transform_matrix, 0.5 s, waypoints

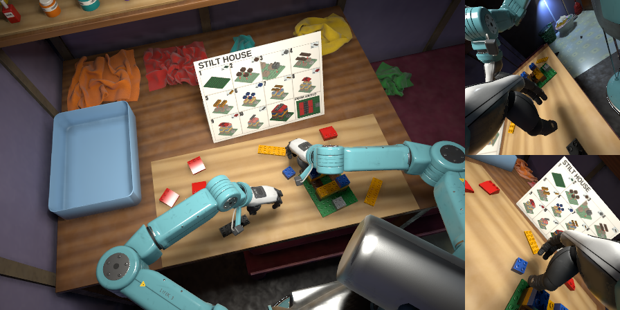R 549 -14 877, -1 -1 -100, 98 21 -1, 47, tips 15 16 124, 23 78 125, 6 78 125. L 428 123 885, 0 -1 -100, -20 98 -1, 47, tips 15 -15 124, 24 -77 125, 6 -78 125. Base. Camera 114 217 1851, 46 -4 -89, -20 -98 -7
right matrix: -0.209 0.978 -0.008 0.549 0.978 0.209 -0.005 -0.014 -0.004 -0.009 -1.000 0.877; gripper: 0.047; thumb: 0.015 0.016 0.124; index: 0.023 0.078 0.125; middle: 0.006 0.078 0.125
left matrix: -0.980 -0.200 0.001 0.428 -0.200 0.980 -0.006 0.123 0.000 -0.006 -1.000 0.885; gripper: 0.047; thumb: 0.015 -0.015 0.124; index: 0.024 -0.077 0.125; middle: 0.006 -0.078 0.125
base: 0.000 0.000 0.000

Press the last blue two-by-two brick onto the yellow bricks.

right matrix: -0.178 0.984 0.000 0.553 0.984 0.178 -0.007 0.005 -0.007 -0.002 -1.000 0.851; index: 0.023 0.077 0.125
left matrix: -0.980 -0.199 0.003 0.417 -0.199 0.980 0.002 0.195 -0.003 0.002 -1.000 0.881; gripper: 0.048; index: 0.024 -0.078 0.125
